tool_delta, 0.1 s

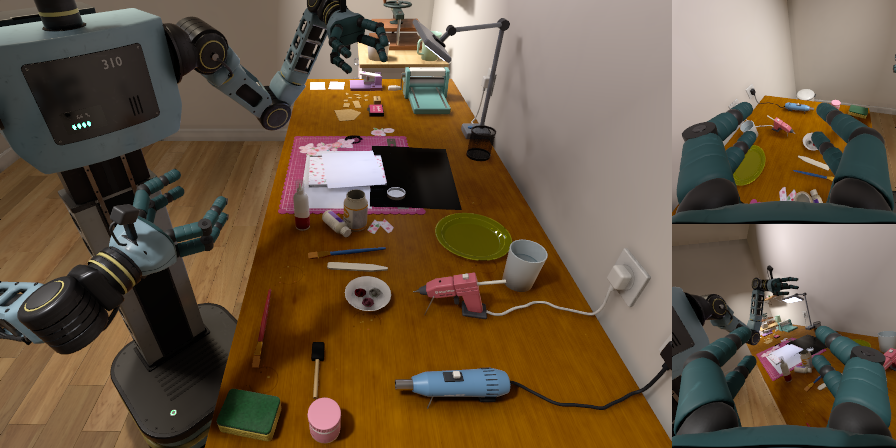R -209 341 500, 48 -13 87, 86 28 -43, 67, tips 19 -42 131, 19 41 132, -19 41 132, -19 -41 132. L 58 246 887, 38 31 -87, -92 16 -35, 66, tips 19 42 131, 19 -41 132, -19 -41 132, -19 41 132. Camera 711, -1 61 79, 100 1 0

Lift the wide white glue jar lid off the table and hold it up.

R487504516495511520488t500502500i500496499m500496499r500504499 L433482495512485486493t500500499i500502499m500502499r500498499
